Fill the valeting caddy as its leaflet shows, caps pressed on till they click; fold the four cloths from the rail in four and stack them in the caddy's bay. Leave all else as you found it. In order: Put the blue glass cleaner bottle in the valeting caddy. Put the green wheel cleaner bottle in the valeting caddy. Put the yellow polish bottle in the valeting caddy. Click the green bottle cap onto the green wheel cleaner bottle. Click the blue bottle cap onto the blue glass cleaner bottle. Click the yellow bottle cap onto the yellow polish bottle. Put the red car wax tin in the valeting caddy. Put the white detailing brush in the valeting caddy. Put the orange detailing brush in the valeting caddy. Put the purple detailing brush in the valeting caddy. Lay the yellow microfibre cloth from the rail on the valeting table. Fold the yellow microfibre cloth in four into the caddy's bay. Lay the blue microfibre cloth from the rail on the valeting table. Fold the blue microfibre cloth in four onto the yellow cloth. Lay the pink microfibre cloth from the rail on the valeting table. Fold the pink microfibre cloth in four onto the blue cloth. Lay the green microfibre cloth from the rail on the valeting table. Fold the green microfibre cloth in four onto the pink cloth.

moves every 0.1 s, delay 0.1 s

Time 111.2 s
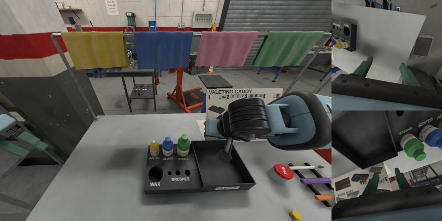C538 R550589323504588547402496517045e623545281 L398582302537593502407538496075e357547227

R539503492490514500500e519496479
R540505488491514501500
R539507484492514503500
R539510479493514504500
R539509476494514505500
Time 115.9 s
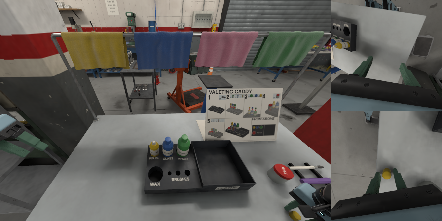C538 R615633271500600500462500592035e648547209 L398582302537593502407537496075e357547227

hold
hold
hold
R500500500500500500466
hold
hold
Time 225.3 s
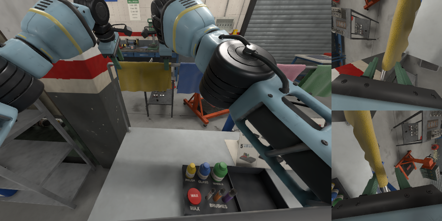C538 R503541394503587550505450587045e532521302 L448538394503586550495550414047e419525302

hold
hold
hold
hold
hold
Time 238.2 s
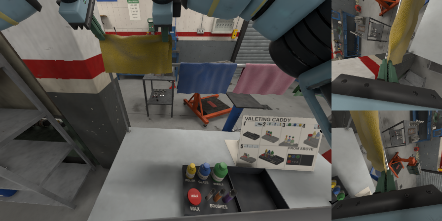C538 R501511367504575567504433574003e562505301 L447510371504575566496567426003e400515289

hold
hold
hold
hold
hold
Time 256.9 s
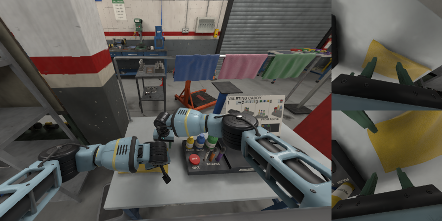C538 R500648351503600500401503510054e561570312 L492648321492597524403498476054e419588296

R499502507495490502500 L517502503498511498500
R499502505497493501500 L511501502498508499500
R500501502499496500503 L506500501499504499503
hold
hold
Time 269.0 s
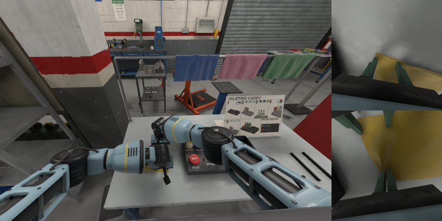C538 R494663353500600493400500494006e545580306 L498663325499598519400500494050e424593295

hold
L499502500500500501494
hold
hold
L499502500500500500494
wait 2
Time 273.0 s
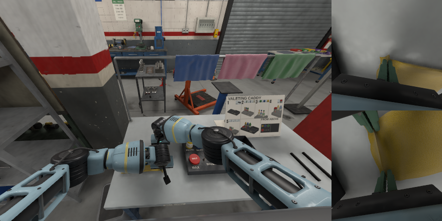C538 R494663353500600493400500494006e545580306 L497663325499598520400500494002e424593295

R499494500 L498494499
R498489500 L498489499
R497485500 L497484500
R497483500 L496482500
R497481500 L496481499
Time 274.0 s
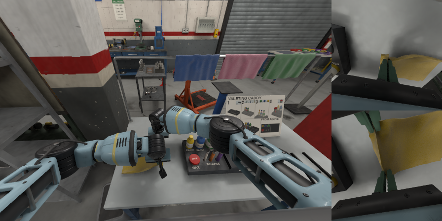C538 R490646352497600493400497494006e550571310 L494645324502598520400503494002e418586297

R496470500500500505500 L496470500500500495500e485487501
R495469499499500505500 L495469500500500495500e485488500
R496468500499500505500 L495468500500500495500e486487500
R496468500500500505500 L496467500501500495500
R496469499499500505500 L496468499500500495500
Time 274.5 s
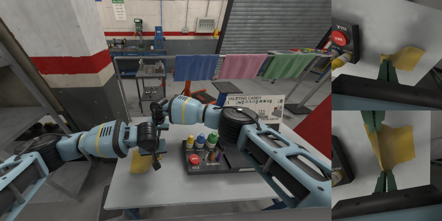C538 R488629352488599492401487495006e557564313 L492628324511597520401513494002e410579297

R496467500499499506500 L496468500500500494500
R498466500500500506500 L497466500500500494500
R499466500500500506500 L500465500500500494500
R501465500499500507500 L502465501500499494500
R504464501499500507500 L504464501500500493500e494485501
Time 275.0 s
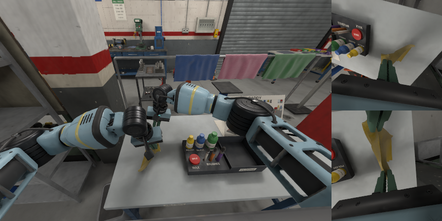C538 R487610352477597492403477494006e563556314 L491610324522595520403523494002e404572297

R505463501499500507500 L505462501501500493500e495484502
R505462501499500507500 L505462500501500493500e497485502
R505462500499500507500 L505462500500500492500
R505461501500500508500 L505461501500500492500
R505462501500500508500 L505462501500500493500
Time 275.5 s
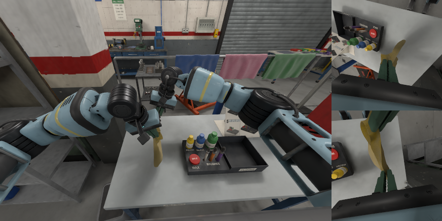C538 R490589352465593491407464495006e571549314 L493589324535591521407536494002e402565298

R506462501499500507500 L506462500501500493500
R505461501499500507500 L506461500501500493500
R505462501500500507500 L505462500500500493500
R505465501500500507500 L505465500500500493500
R504471501499500506500 L504471500500500494500
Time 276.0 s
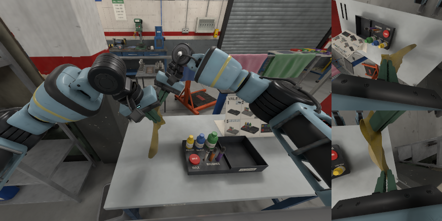C538 R493569353453588491412452495006e577543313 L496569324546586522412548495002e402557299

R503479501499500504500 L503479500500500495500
R501487500500500503500 L502487501
R500494500 L501494500
hold
hold
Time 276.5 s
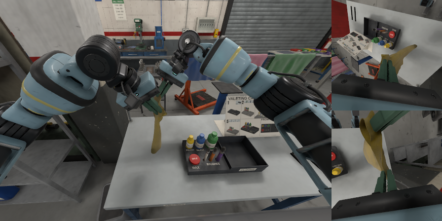C538 R494560353447584490415447495006e579540313 L498561324550583522415553495002e403554300

R500501501
hold
hold
hold
hold
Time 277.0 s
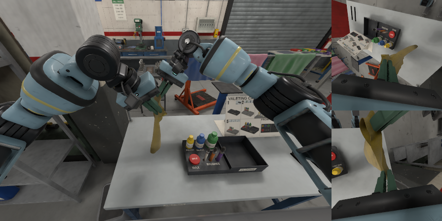C538 R494561353447584490415447495006e579540313 L498561324550583522415553495002e403554300

R500500500
hold
hold
hold
hold
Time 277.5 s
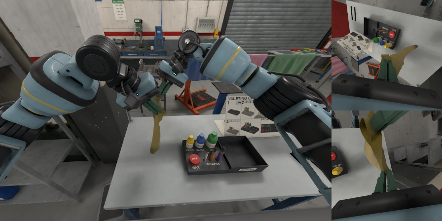C538 R494561353447584490415447495006e579541313 L498561324550583522415553495002e403554300

hold
B500498500
B500495500
B500492500
B500490500
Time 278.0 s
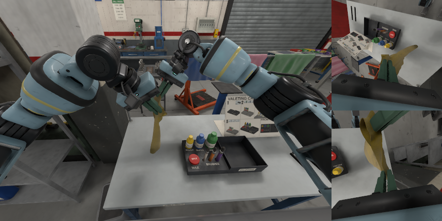C538 R494561353448585490415447495006e579541313 L498561324551583522415553495002e403554300

L501500500 B500487500
B500484500
B500481500
B500479500
B500476501
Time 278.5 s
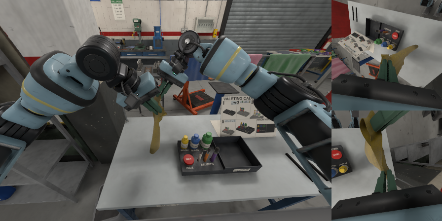C538 R494561353448585490415447495006e578541312 L498561324551583522415553495002e402554300

B500474501
B500472500
B501470500
B501468500
B500467501
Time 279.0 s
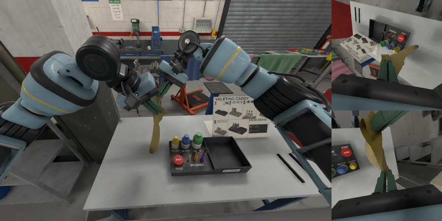C538 R494561353448585490415447495006e578541312 L498561324550583522415553495002e402554300

B500465501
B500464500
B500462500
B500461500
B500461501
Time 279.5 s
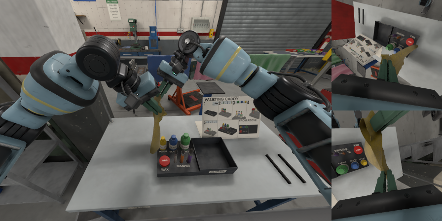C538 R494561353448585490415447495006e577540312 L498561324550583522415553495002e401554300

B500460501
B500460500
B500460500
B500460500
B501460501
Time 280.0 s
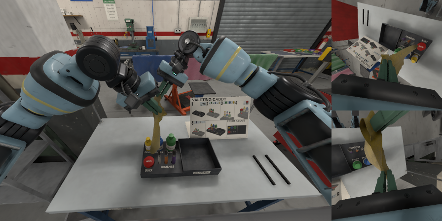C538 R494561353447584490415447495006e577541312 L497561324550583522415553495002e401554300

B501461501
B500462500
B500463500
B500464500
B500465501
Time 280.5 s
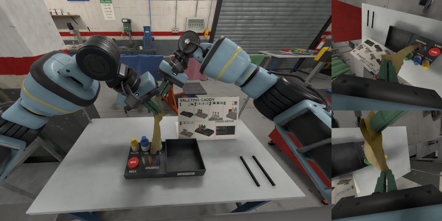C538 R494561353447584490415447495006e577541312 L497561324550583522415553495002e401554300

B500467501
B500468500
B500470500
B500472500
B500475500
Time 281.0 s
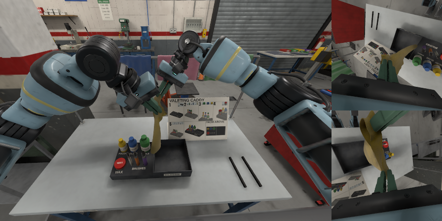C538 R494561353447584490415447495006e577541312 L497561324550584522415553495002e401554300

B500477500
B500479501
B500482501
B500485500
B500487500
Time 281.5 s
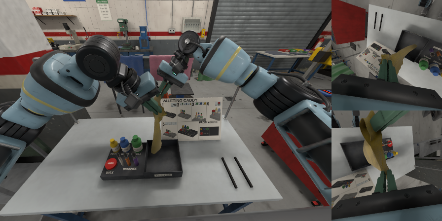C538 R494561353447584490415447495006e578541312 L497561324550584522415553495002e402554300

B500490500
B500493500
B500496500
hold
hold
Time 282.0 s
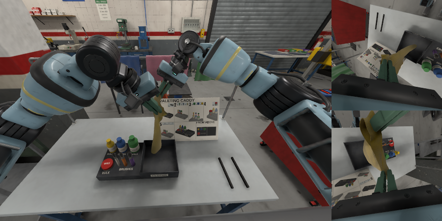C538 R494561353447584490415447495006e579541313 L497561324550584522415553495002e403554300

hold
hold
hold
hold
hold
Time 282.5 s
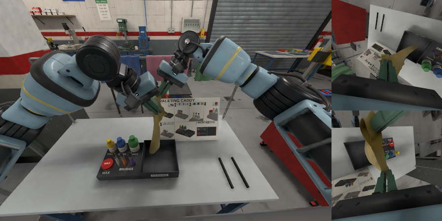C538 R494561353447584490415447495006e579541313 L497561324550583522415553495002e403554300

hold
R500500500
hold
hold
hold
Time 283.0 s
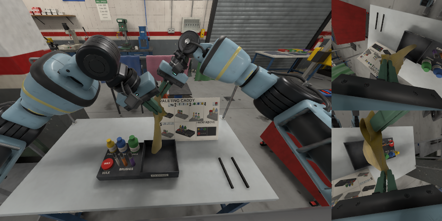C538 R494561353447584490415447495006e579541313 L497561324550583522415553495002e403554300

hold
hold
hold
hold
hold
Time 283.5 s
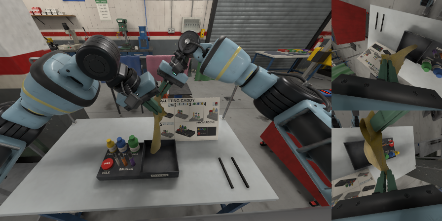C538 R494561353447584490415447495006e579541313 L497561324550583522415553495002e403554300

hold
hold
hold
R502503500500500499500 L502503500500500501500
R504508500500500498500 L504507500500500502500
R508515500500500496500 L508514499500500504500
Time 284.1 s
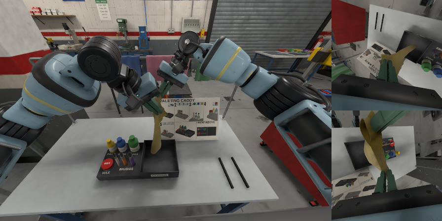C538 R494562353448585490415448495006e579541313 L498562324550584522415552495002e404554300

R512521499500500495500 L512521499499500505500
R516526499501500493500 L516526499499501506500
R518529499501500492500 L517529499500501508500
R518530498500500492500 L518531499500500508500
R518531499500500492500 L517531499499500508500
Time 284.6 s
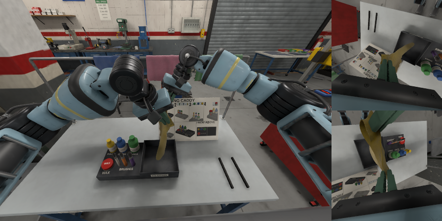C538 R502575352459591491409458495006e583544312 L505574324540589521409541495002e411556303

R515529499501500492500 L516529499499500508500
R513528499501500491500 L514528499500500508500
R511528499500500492500 L511528499500500508500
R509528499500500492500 L508529499499500508500
R507528500501500492500 L507528500499500507500
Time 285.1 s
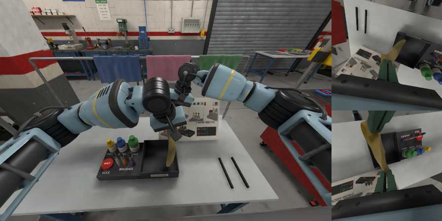C538 R509590352473596491404472495006e586549312 L512590324526594521404527495002e422560306

R505526500501500492500 L506526500500500507500
R504524500500500493500 L504524500500500507500
R504520501500500494500 L503520500500500506500e511501501
R503514500501500496500 L503514500499501504500
R502509500501500497500 L502508500500500502500
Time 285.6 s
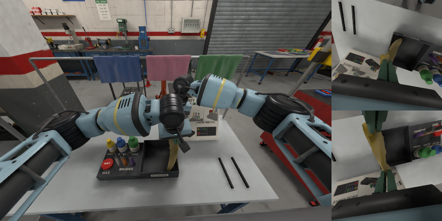C538 R511603352485599492401484495006e583552312 L515603324514597520401515495002e430563306

L501504499500500501500
hold
hold
hold
R500500500
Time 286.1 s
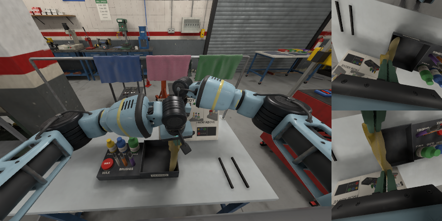C538 R512605352487599493401486495006e583553312 L515605324513597520401514495002e431563307

hold
hold
hold
hold
hold
hold
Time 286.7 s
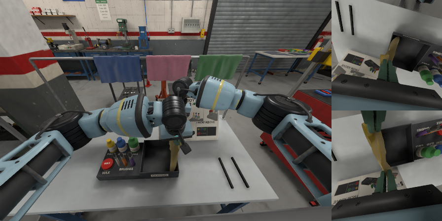C538 R512605352487599493401486495006e583553312 L515605324513597520401514495002e431563306

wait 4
R500502501 L499502501500500501500
R499504501500500499500 L499504502
R499508502500500498500 L498508503500500502500
R498511503500500497500 L497511504500500503500
R496513503500500496500 L495513504500500504500
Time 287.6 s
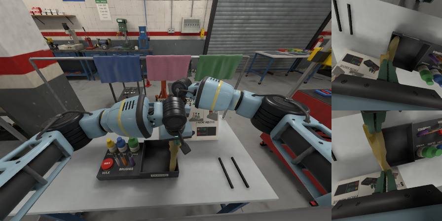C538 R512606352488599492401487495006e582554313 L515606324511597520401512495002e432563306

R493513503500500496500 L493514503500500504500
R490513502501500497500 L489514501499500503500
R487513501501500497500 L487513500499500502500
R486513500 L486512500500500502500
R487512499500500498500 L486512500500500502500
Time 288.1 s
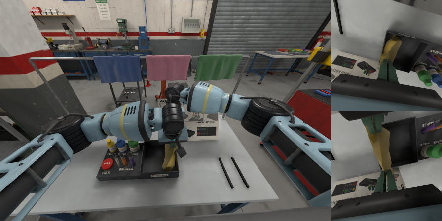C538 R507613354494600493400493495006e574556314 L510613326506598519400507495002e430566306

R487512499500500498500 L487512499500500502500
R486512499500500498500 L487512499500500502500
R487512500 L486513499500500502500
R487512499501500498500 L486512499500500502500
R487512499 L487512499500500502500
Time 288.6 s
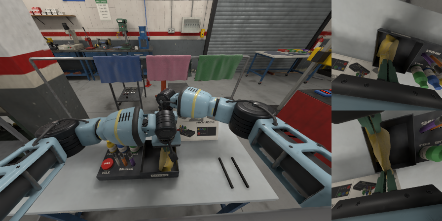C538 R500620353497600493400496495006e565559314 L503620325502598519400503495002e425569304

R487512499500500498500 L487512499500500502500
R487512500 L487513499500500502500e490502498
R486512499500500499500 L486513500e490501497
R486513499501500499500 L486512500500500501500
R487512500 L487512499
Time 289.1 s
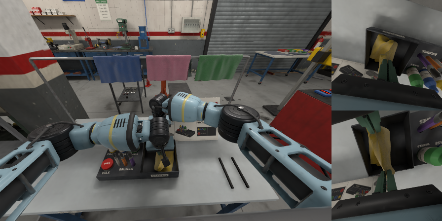C538 R493627353500600492400499495006e556562313 L496627325499598519400500495002e419571303

R487513499 L487513498
R487513499 L486513499
R486512500 L487513499
R487512500 L487513499
R488511499 L488511500
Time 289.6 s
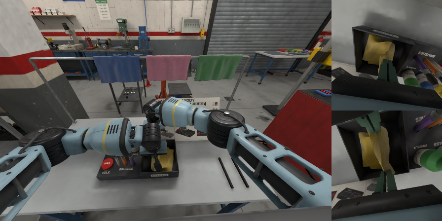C538 R486634353500600493400500495006e546566311 L489634325499598519400500495002e413574300

R490510499 L489510500
R493507500 L493507499
R496504500 L496504499
R498502500 L498501500
hold
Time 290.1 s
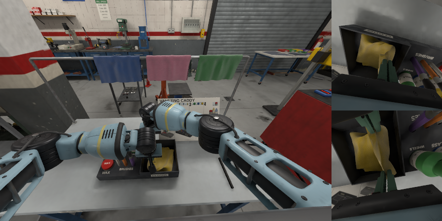C538 R481638352500600493400500495006e540568309 L484638324499598519400500495002e409576298

hold
hold
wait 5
R501501500 L501502500
R503503500 L502504500
R505507500 L504507500
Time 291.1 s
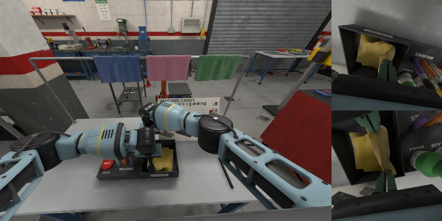C538 R481639352500600493400500495006e540568308 L484639325499598519400500495002e409576298

R506510500 L506509500
R508512500 L507512500
R509513500 L508513500
R509513500 L508514500
R509513500 L508514500
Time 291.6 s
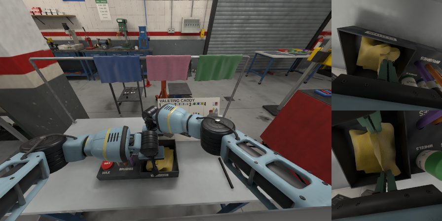C538 R484644352500600493400500495006e543571309 L487644325499598519400500495002e412579298

R509513500 L508513499
R509513501 L508512500e509504502
R509512501 L508512500
R509512500 L508512500
R509511500 L508512500
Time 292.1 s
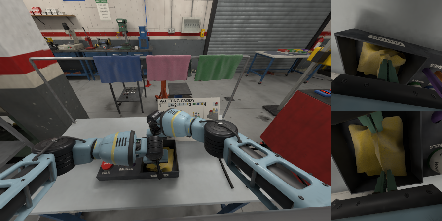C538 R489651352500600493400500495006e546575308 L491651324499598519400500495002e417583298

R509511500 L506511500
R507510500 L505510500
R505509500 L505509500
R504508501 L504509499
R503508501 L503508499
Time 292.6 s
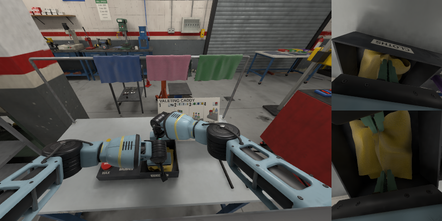C538 R493656352500600493400500495006e549578308 L495656325499598519400500495002e421586297

R502508500 L502507500
R502507500 L502507500
R502506500 L502507500
R502505500 L502506500
R501504500 L501505500
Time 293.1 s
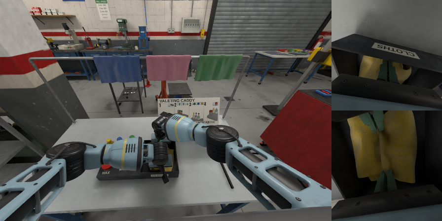C538 R495660353500600493400500495006e548580307 L496660325499598520400500495002e423588297

R501504500 L500505499
L500505499
hold
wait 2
R502502500499500499507 L500504499499500501510
R502502500499500500510 L500503499499500501508
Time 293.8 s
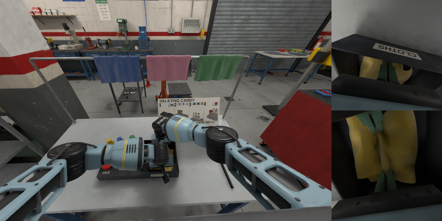C538 R495661353500600494400500495006e548580307 L497660325500598520400501495002e423589297

R503501501500500500504 L501501501
R502501500 L502498501500500500506
R503501500500500499506 L503498501
R505501501500500499513 L504499500500500500507
R506501501 L504500500
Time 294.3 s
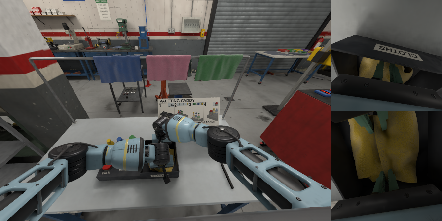C538 R496661353500600493400500495012e549580307 L497661324499598519400500495016e424589297

R504501500500500500506 L504500500500500500507
R504501500 L504500501
R504501500500500500507 L504500501500500500507
R505501500 L504500500
R505501500500500500507 L504500500500500500506
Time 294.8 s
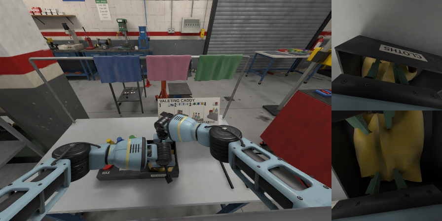C538 R498661353500600493400500495036e552580308 L500661325499598519400500495037e426589297

R505501500 L504501500
R504501500499500500507 L504501500500500500507
R504501500 L504500500
R504499500 L503498500
R503494500 L503492500e501493503
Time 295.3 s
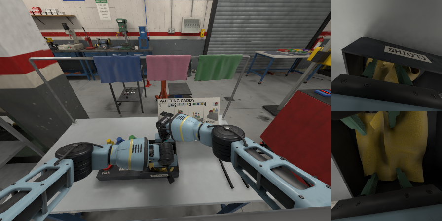C538 R500661353500600493400499495050e554580308 L502661325499598519400500495050e428589297

R502488501500500499504 L502486499500500500504
R501482502 L502482499
R500480501500500500500 L500482498
R499478502 L500479498
R499477503 L499478499
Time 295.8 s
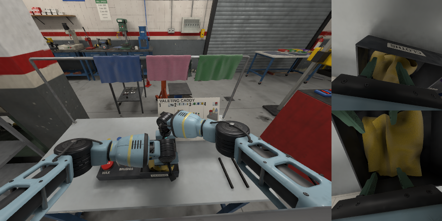C538 R501654354500600493400500495054e557576310 L503653324499598519400500495054e428586299

R498476503 L499476498
R498476502 L498477497
R498480502 L499480498e496488504
R499485502 L499486499e497490504
R499493501 L500493499
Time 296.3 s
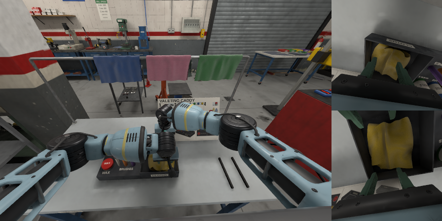C538 R500642355500600493400500495054e559569312 L502641323499598519400500495054e426580301

hold
L500500500
hold
R500500500500500500497
R500502500 L499503500
R500506499500500500494 L498506501500500500494
